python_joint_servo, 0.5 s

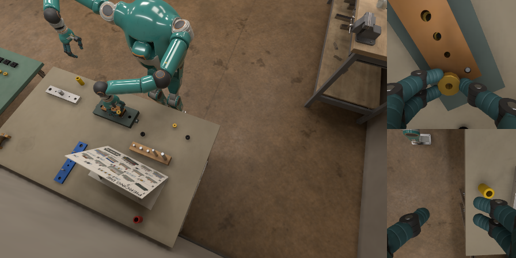R joints 69 116 -43 131 116 -87 39, 294 -372 1068, 1 0 -100, 100 0 1, 53, tips 0 -36 145, 12 34 146, -12 34 146. L joints 96 28 -70 72 -93 91 -147, 523 4 939, 0 0 -100, -86 51 0, 18, tips 0 17 145, 12 -18 146, -12 -19 146. Torso joints 471. Base. Camera 879 661 1983, -36 -17 -92, -38 93 -2
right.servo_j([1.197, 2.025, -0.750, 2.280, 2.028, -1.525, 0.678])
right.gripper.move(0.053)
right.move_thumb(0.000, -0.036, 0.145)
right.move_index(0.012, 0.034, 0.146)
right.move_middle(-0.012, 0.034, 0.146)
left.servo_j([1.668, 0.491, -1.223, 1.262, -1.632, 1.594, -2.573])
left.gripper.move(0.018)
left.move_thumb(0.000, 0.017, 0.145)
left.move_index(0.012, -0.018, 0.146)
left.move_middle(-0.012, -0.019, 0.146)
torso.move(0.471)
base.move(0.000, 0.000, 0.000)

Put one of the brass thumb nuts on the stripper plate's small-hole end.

right.servo_j([1.198, 2.025, -0.750, 2.279, 2.028, -1.525, 0.678])
right.move_index(0.012, 0.035, 0.146)
right.move_middle(-0.012, 0.035, 0.146)
left.servo_j([1.670, 0.495, -1.230, 1.266, -1.627, 1.586, -2.871])
left.gripper.move(0.003)
left.move_thumb(0.000, 0.009, 0.143)
left.move_index(0.012, -0.012, 0.143)
left.move_middle(-0.012, -0.013, 0.144)
